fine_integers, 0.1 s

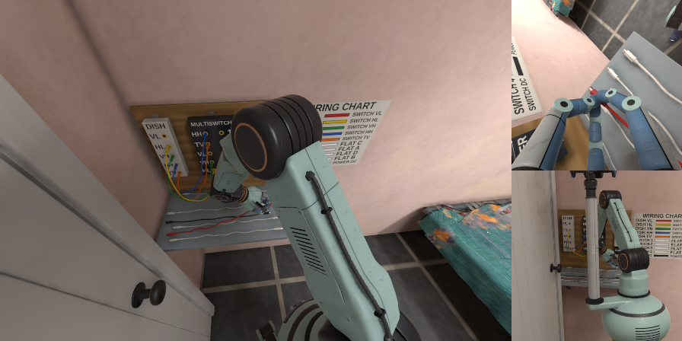R 417 -48 939, -3 -67 -74, 17 73 -66, 0, tips 0 -2 143, 10 2 146, -9 2 146. Base. Head -25 43. Camera 46 175 1544, 66 -31 -69, -42 -91 0
41732,-4780,93892,2655,28885,-11150,0,0,-190,14282,953,211,14576,-905,187,14589,0,0,0,-4339,7587

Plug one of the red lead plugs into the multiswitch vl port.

44759,-5971,98181,1438,28010,-10337,3784,0,1995,12594,-2559,-1489,11247,2695,-1546,11195,-1,0,0,-4337,7587
